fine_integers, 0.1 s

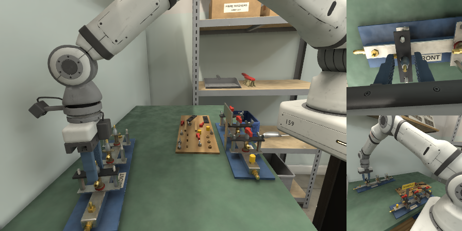R 731 -8 85, 0 0 -100, -14 -99 0, 33. Base. Camera 643 373 320, -23 -92 -31, -97 25 -3
73098,-816,8507,31326,-2244,3,3307,0,0,0

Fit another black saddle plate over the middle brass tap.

73031,-816,8688,31332,-2243,11,3806,6,-1,0
